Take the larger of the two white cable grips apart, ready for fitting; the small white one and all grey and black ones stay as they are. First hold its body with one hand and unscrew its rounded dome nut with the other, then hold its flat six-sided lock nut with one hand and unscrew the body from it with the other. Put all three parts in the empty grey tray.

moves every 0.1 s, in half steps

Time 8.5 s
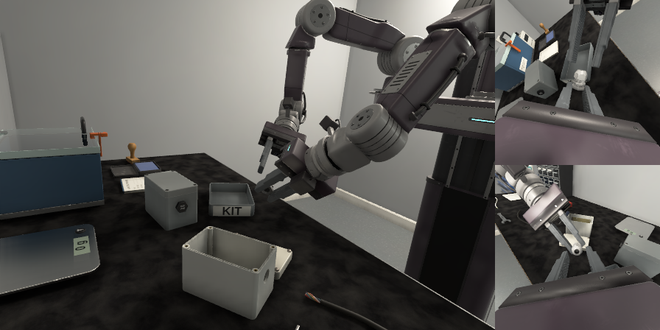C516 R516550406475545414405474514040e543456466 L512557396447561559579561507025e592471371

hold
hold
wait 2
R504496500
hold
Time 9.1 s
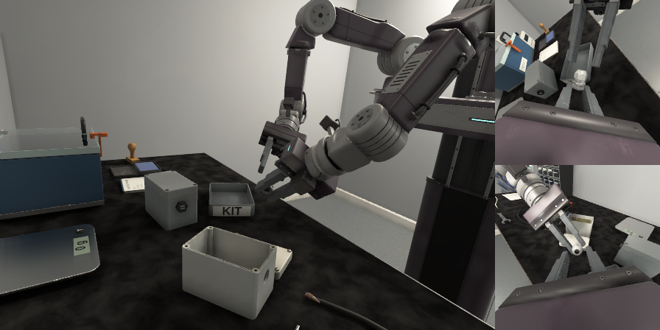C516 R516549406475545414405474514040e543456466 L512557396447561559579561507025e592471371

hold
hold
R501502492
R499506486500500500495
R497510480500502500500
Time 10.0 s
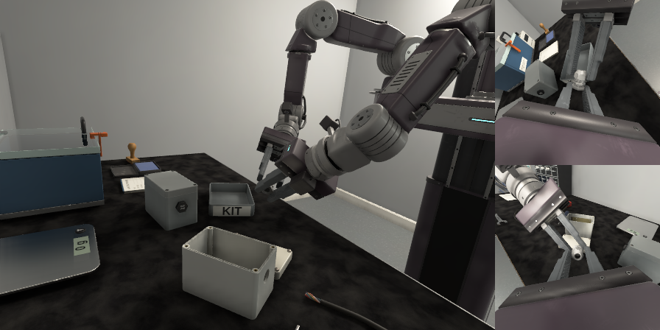C516 R515553400475545415404475515034e543459461 L512557396447561559579561507025e592471371

hold
R502498500
R502498500500500500466
hold
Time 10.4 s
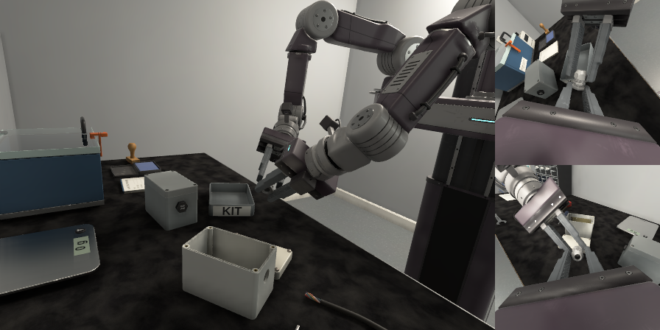C516 R514553400475545415404475515026e543459461 L512557396447561559579561507025e592471371

hold
hold
L504498500500500500513
hold
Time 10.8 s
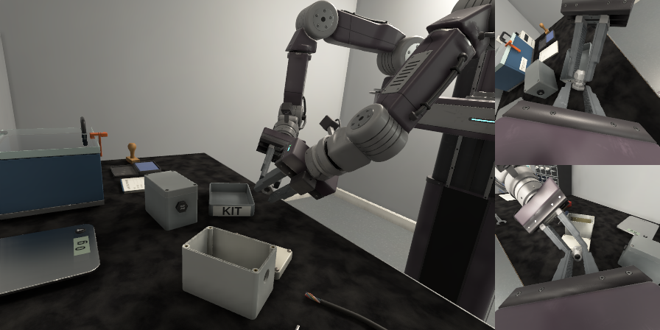C516 R514553400475545415404475515023e543459461 L512557396447561559579561507038e592471371

hold
hold
L502496500498500500500
L504496502494498496500
R504498500 L506494506491498491500
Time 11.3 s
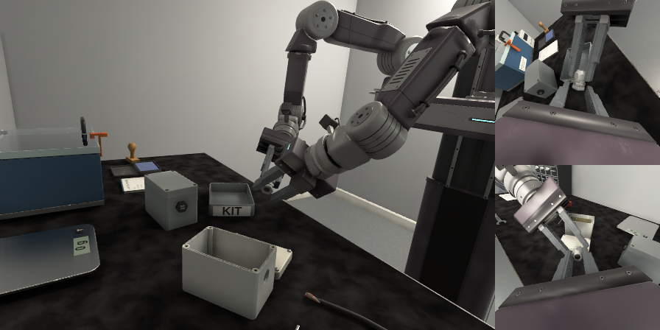C516 R514553400475545415404475515023e543459461 L512557396448563557580560507038e592470371

L507494508489498489500
L506494506491498489500
L504496504494498494500
hold
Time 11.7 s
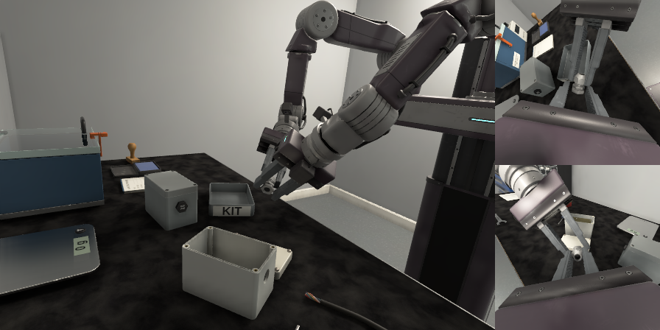C516 R515553400475545415404475515023e543459461 L512556397451570552583555504038e591465374

hold
hold
L504498500500500500462
hold
hold
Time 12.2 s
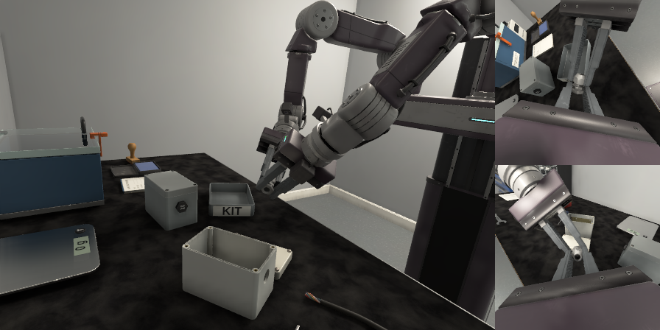C516 R514553400474545415404475515023e543459461 L512556397452570552584555504025e591465375

hold
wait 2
R502498500513478543500
R502498500527456586500
R502498500532446602500
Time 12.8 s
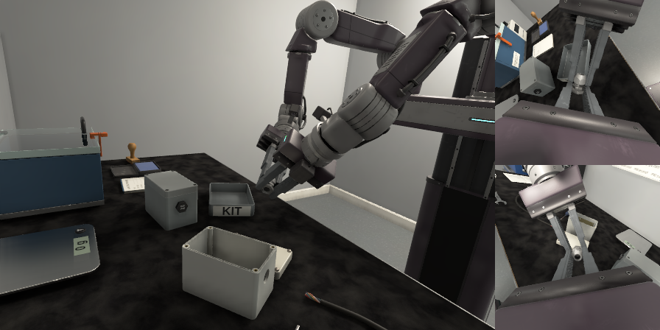C516 R514553400474545415415447497023e543459461 L512556397451570552584555504025e591465375

R502498500531444604500
R502498500531444606500
R502498500531446606500
R502498500531446606500
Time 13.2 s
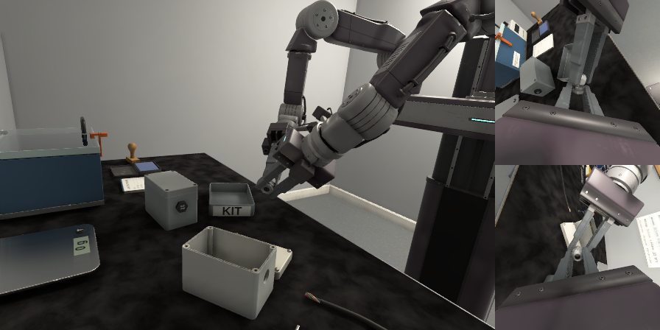C516 R515553400474546415483411457023e543459461 L512556397451570552583555504025e591465375

R502496500531444606500
R502496500531444604500
R502496500529444604500
R504496500529444606500
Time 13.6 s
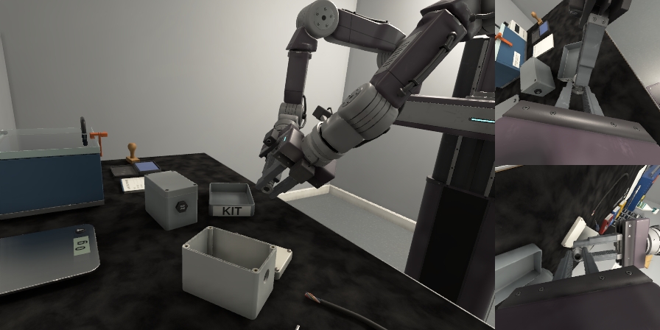C516 R514553400475546415563442449023e544458461 L512556397451570552583555504025e591465375

R504496500529444606500
R504496500529444604500
R504496500529444604500
R504496500529442606500
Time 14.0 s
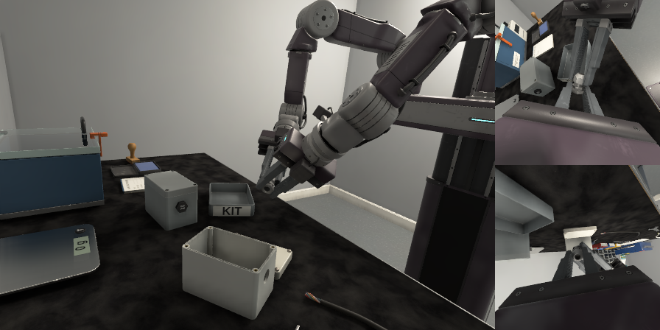C516 R514553401474546415596516479023e544458461 L512556397451570552583555504025e591465375

R504496500531442606500
R504496500531444604500
R504496500531444604500
R504496500531442604500
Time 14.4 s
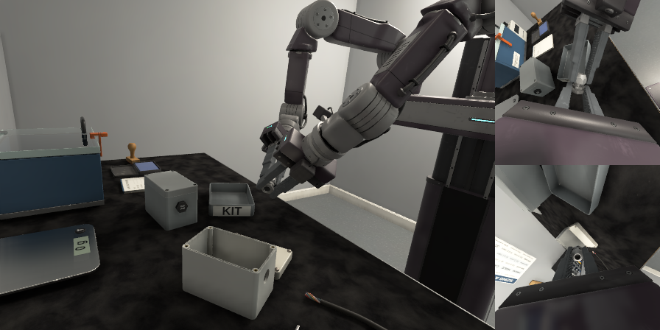C516 R514553401473546415557578525023e544458461 L513556397452570552584555504025e591465374

R504496500531442604500
R504496500531442604500
R506498500531444604500
R506498500531444604500
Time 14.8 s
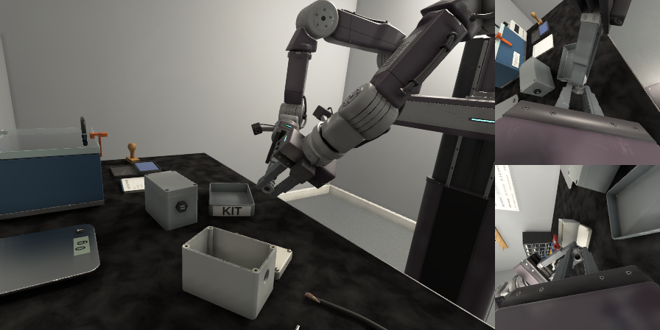C516 R514552401474545415475582552023e543458461 L513556397452570552584555504025e591465375

R506498502531442604500
R504496502533442604500
R504498502530448598500
R504498500518468561500
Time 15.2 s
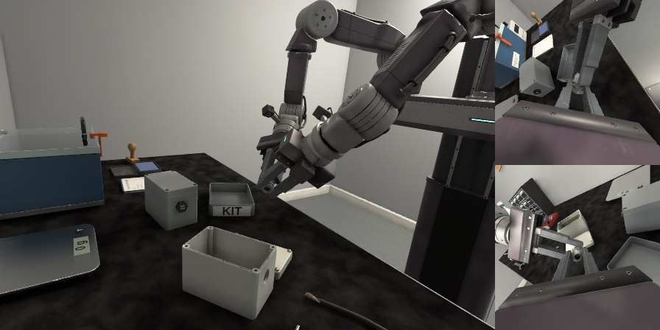C516 R515552401474545415412525540023e543459461 L513556398452570553584555504025e591465375

R504498500509488523500
hold
hold
R504498502500500500517
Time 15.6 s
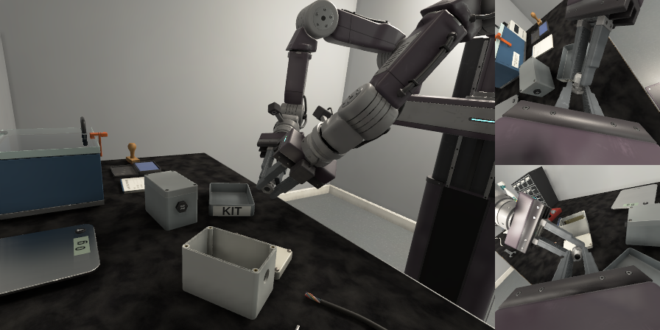C516 R515552401474546415408515536023e543458461 L513556398452570553584555504025e591465374

hold
hold
hold
R502498500499504492500
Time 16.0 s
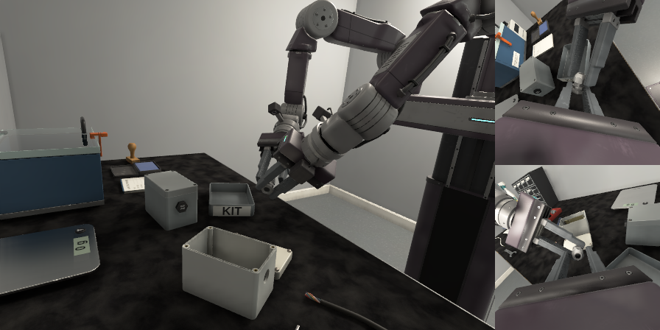C516 R515552401474545415408515536040e543458461 L512556397451570552584555504025e591465375

R502498498487522457500
R502498498475542420500
R502498498470554400500
R502498500469556396500
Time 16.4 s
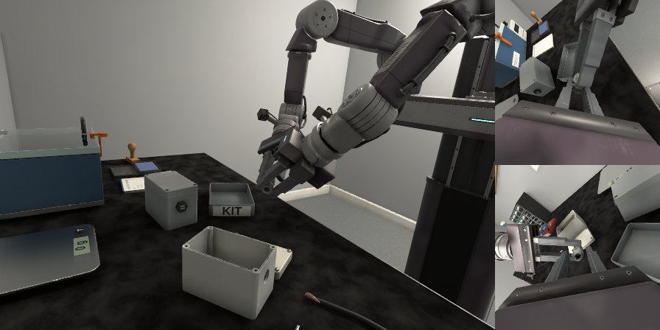C516 R515552401474546415438560551040e543458461 L512556397451570552584555504025e591465375

R504500500469556396500
R502500500469556396500
R502498498469556396500
R502498498469556396500
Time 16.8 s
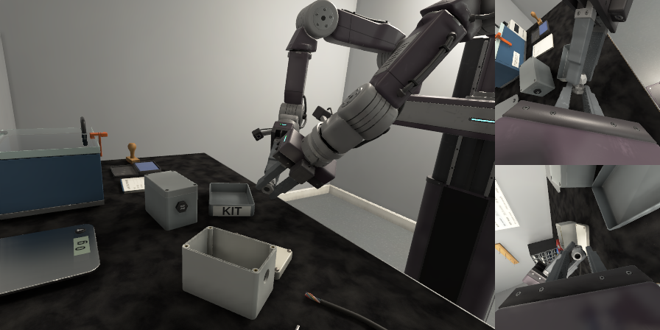C516 R515552401474546415520589542040e543458461 L512556397451570552584555504025e591465375

R502498498467556396500
R502498500467556396500
R502498500469556396500
R502498498468556398500
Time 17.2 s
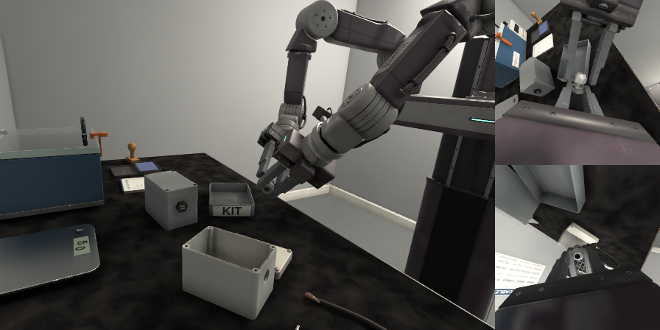C516 R514552401474546415586550501040e543458461 L512556397451570552584555504025e591465375

R504498498468556398500
R504498500469556396500
R502498500469556396500
R502498500469556396500
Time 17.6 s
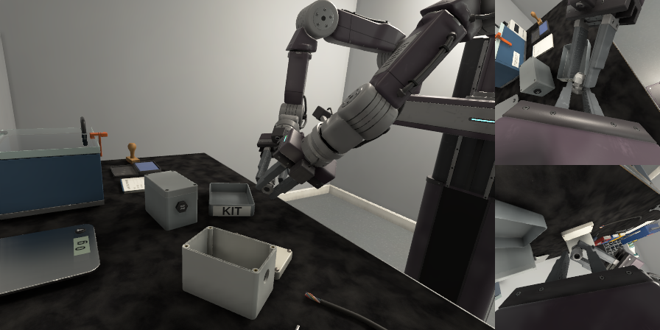C516 R515552401474546415588475460040e543458461 L512556397451570552584555504025e591465375

R502500498469556396500
R502498498469556396500
R502498498469556396500
R502498500469556396500
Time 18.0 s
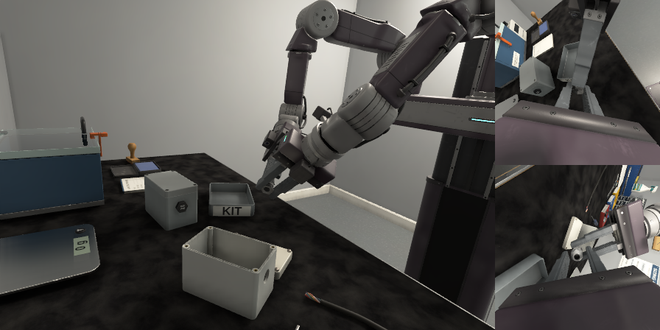C516 R515553400474546415524418449040e543458461 L512556397451570552584555504025e591465375

R502498500469556396500
R502498500470552404460
R502498498482532439500
R502498498493512478500
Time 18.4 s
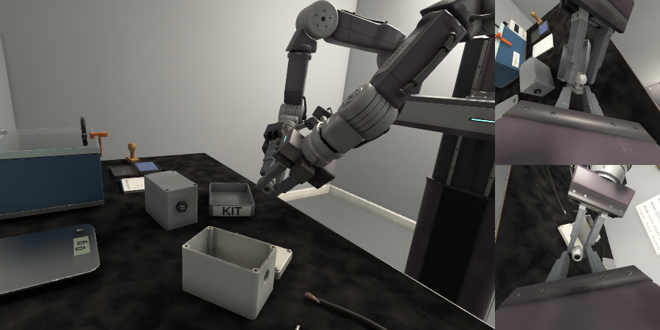C516 R514553400474546415453417470035e543459461 L512556397451570552584555504025e591465375

R502498500
R502498500500500500500
hold
R502498500501496508500
R502498500513478543500
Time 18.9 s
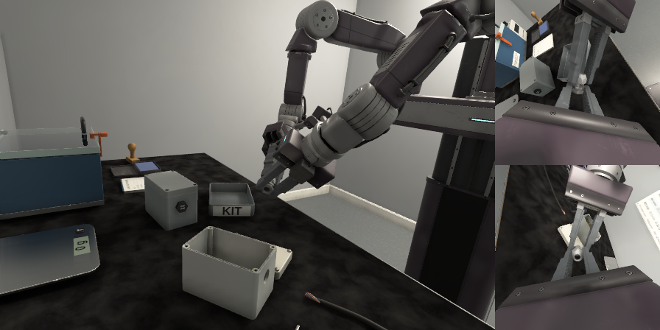C516 R514553400474545415453417470025e543459461 L512556397451570552584555504025e591465375

R504498500525458582500
R504496500530446600500
R502496500531444604500
R502496500531444606500
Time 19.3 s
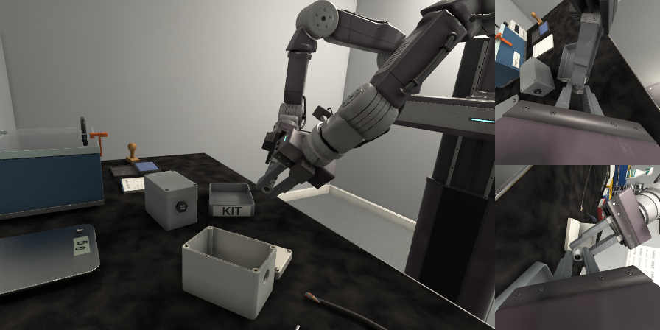C516 R515553400474546415526418448025e543458461 L512556397451570552584555504025e591465375

R504496500529444606500
R504496500529444604500
R502496500531444604500
R504496500531444604500
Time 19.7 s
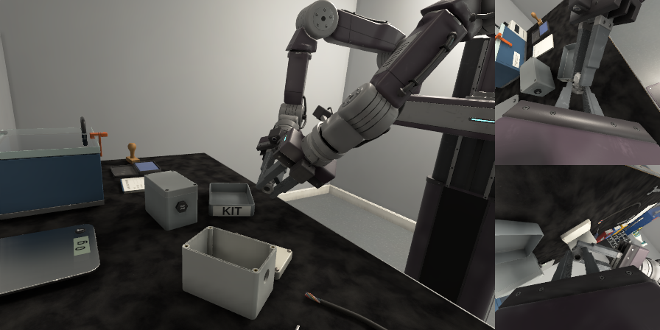C516 R514553401474546415589477460025e543458461 L512556397451570552584555504025e591465374

R504496502531444604500
R504496500531444604500
R504496500531444606500
R504496500529442606500
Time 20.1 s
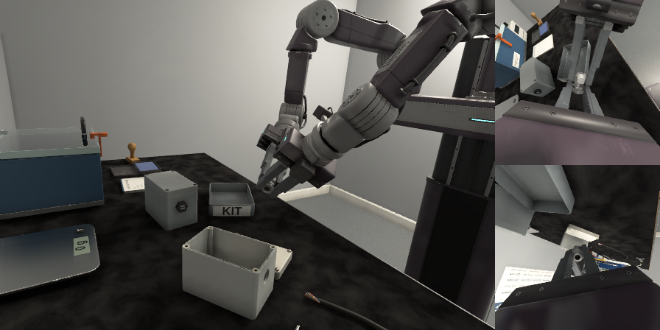C516 R514553401474546415585553502025e544458461 L513556397452570553584555504025e591465374

R504496502531442604500
R504496502531444604500
R504496502531444604500
R504496500531444604500
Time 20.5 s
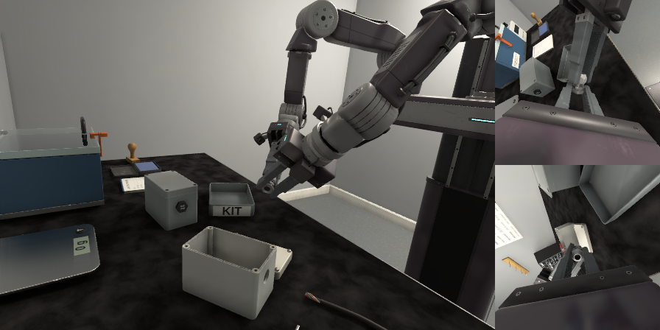C516 R514552401474546415517589543025e543458461 L513556398452570553584555504025e591465375

R504496502531444604500
R506496502529444604500
R504496502531444604500
R504496502531444604500
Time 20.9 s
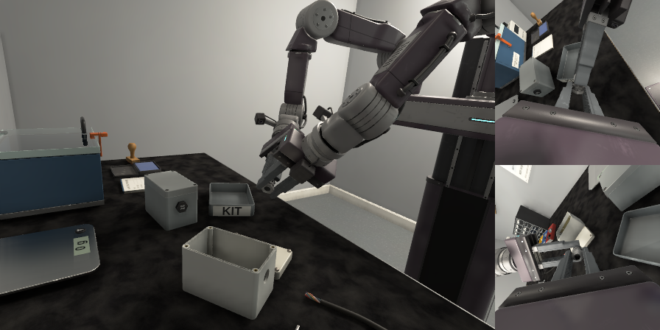C516 R515552401474546415437559551025e543458461 L513556398452570552584555504025e591465375

R504496502530446598500
R504498502518466563500
hold
R504498502502498504500
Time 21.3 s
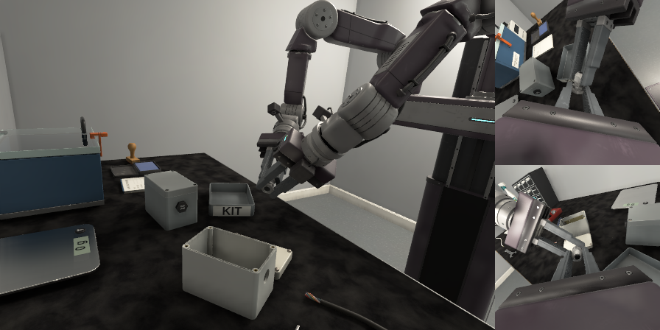C516 R515552401474545415408515536025e543458461 L513556398452570552584555504025e591465375

hold
hold
R504496502500500498515
hold
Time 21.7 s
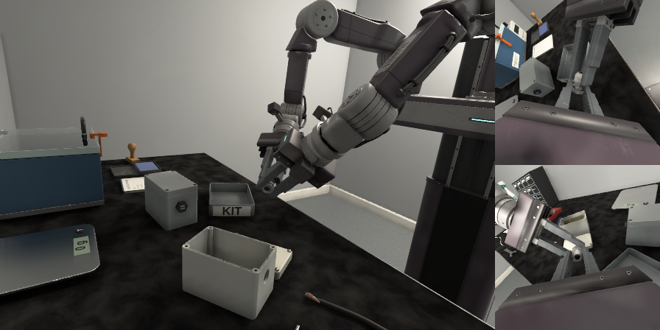C516 R515552401474546415408515535025e543458461 L513556398452570553584555504025e591465375

hold
hold
R504500500496504494500
R504500498488522461500
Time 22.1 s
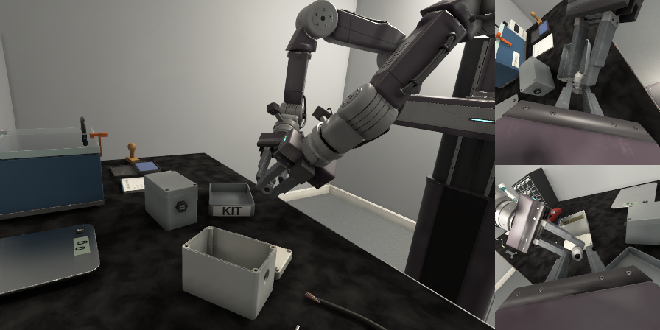C516 R515552401474545415410520538040e543458462 L512556397451570552584555504025e591465375

R502498498477540424500
R502498498472550406500
R502498500470552404500
R502498500470552404500
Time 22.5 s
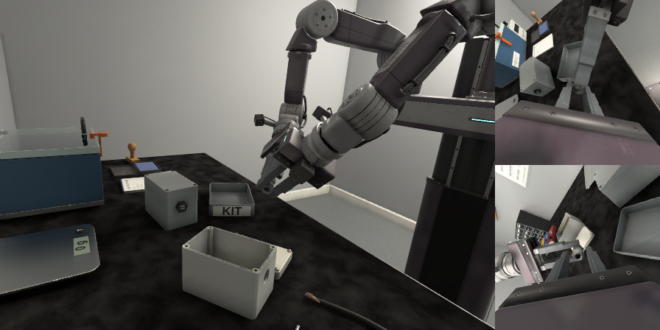C516 R515552401474545415460576552040e543458461 L512556397451570552584555504025e591465375

R502498500470552404500
R502498498470552404500
R504498498470550402500
R504500498470550402500
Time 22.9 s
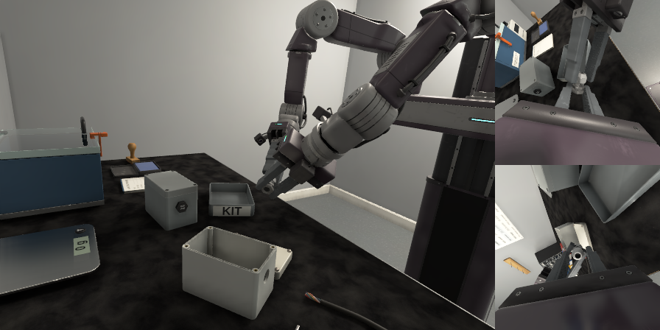C516 R515552401474545415539586534040e543458461 L512556397451570552584555504025e591465375

R502500500472552404500
R502498500472552404500
R502498498470552404500
R502498498470552404500
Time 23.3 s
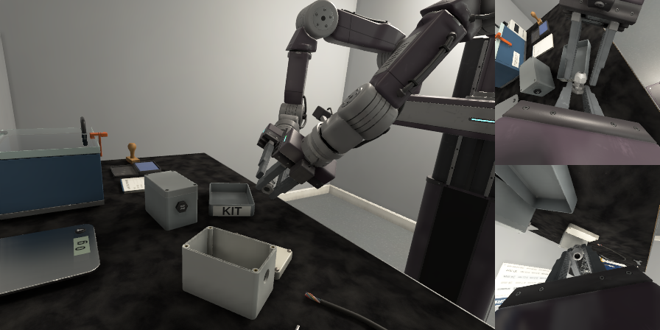C516 R515552401474546415591540494040e543458461 L512556397451570552584555504025e591465375

R502498500470552404500
R502498500470552404500
R502498500470552402500
R502498498470552402500
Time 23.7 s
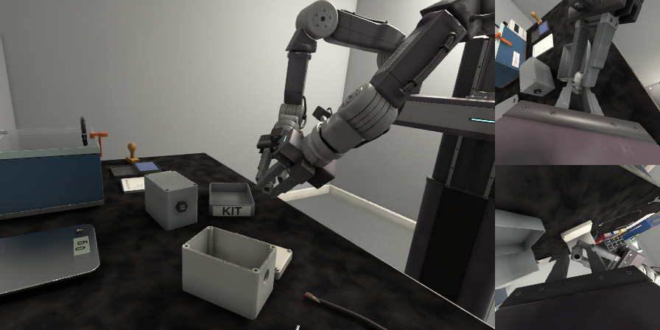C516 R515552401474545415584467457040e543458461 L512556397451570552584555504025e591465375

R502498498472552404500
R502498498472552404500
R502498500470552404500
R502498500470552404500
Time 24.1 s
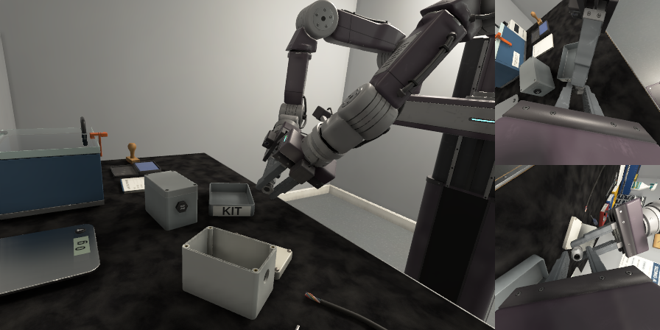C516 R515552401474545415522417449040e543458461 L512556397451570552584555504025e591465375

R502498500474548410500
R502498498484530443500
R504498498493512478500
hold
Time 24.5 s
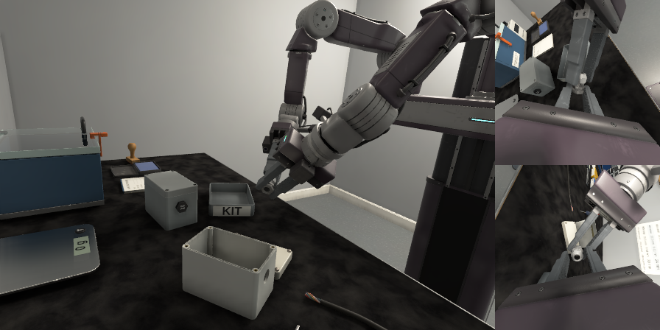C516 R515552400474546415483411458040e543458461 L512556397451570552584555504025e591465375

R502498500500500502460
hold
hold
hold
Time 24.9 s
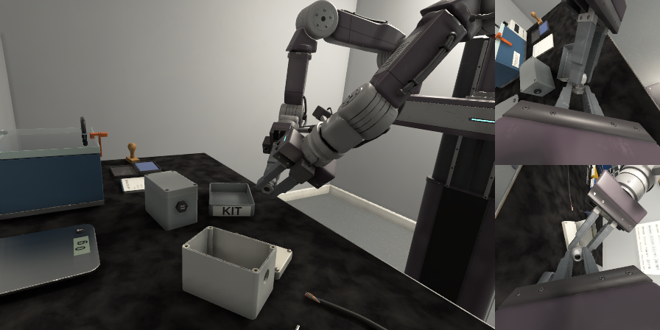C516 R515553401474545415483411458024e543459461 L512556397451570552584555504025e591465375

hold
hold
R502498500502496506500
R502498500512478539500
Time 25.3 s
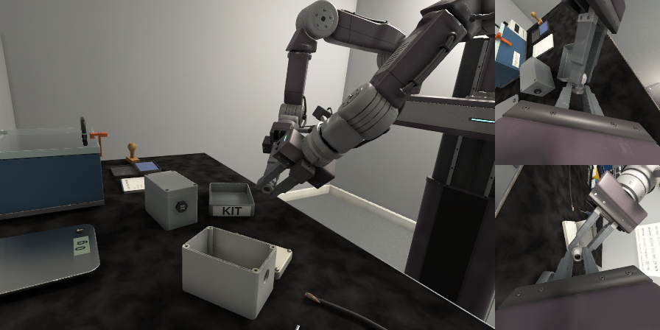C516 R515553401474546415489411456023e543459461 L512556397451570552584555504025e591465375

R502498500523460576500
R504496500528452594500
R504496500528448596500
R504496500528448596500
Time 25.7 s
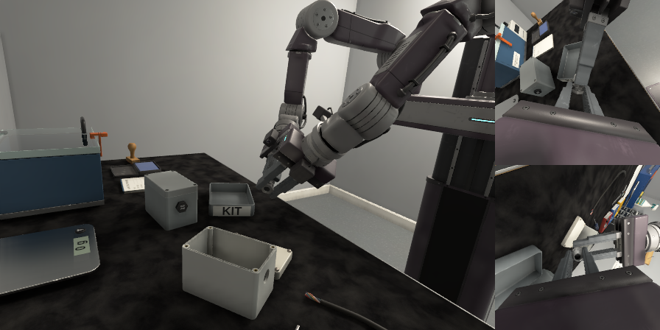C516 R515552401474546415560438449023e543458461 L512556397451570552584555504025e591465375

R502498500528448598500
R504496500528448598500
R504496500530448598500
R504496500530448598500
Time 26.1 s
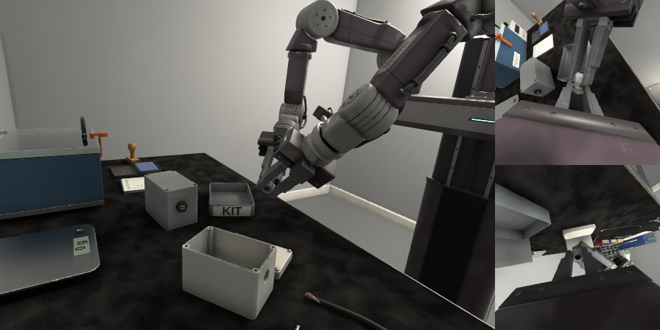C516 R515552401474546415596506474023e543458461 L512556397451570552583555504025e591465374

R504496500530448598500
R504496502528446598500
R504496502528446598500
R504496502528448596500
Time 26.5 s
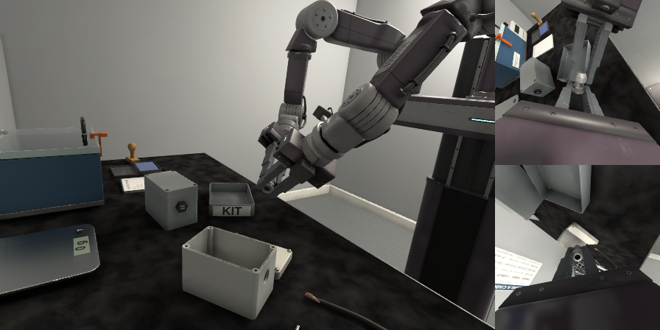C516 R515552401474546415570570516023e543458461 L512556398451570552583555504025e591465375

R504496500530448598500
R504496500530448598500
R504496500528448598500
R504496502528448596500
